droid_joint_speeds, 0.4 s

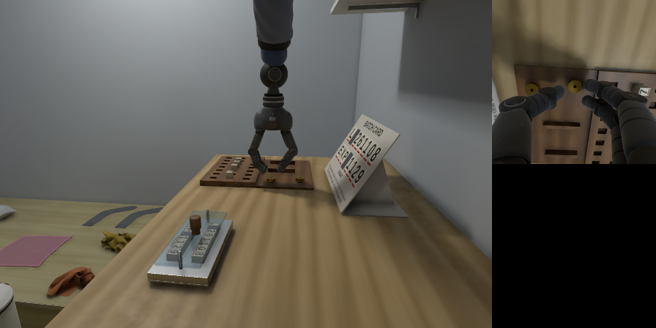R joints 87 78 -115 88 -62 0 8, 598 -753 860, -1 1 -100, -3 100 1, 29, tips 0 -27 176, 15 25 178, -15 25 178. Torso joints 840. Base. Camera -299 -848 1122, 94 18 -27, 19 -98 -1

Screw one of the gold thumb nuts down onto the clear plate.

[-0.01, 0.00, 0.00, 0.00, 0.02, -0.01, 0.01, 0.81, 0.000, 0.000, 0.000, 0.000, 0.000, 0.000, 0.000, 0.000, 0.000, 0.000, 0.000, 0.000, 0.000]
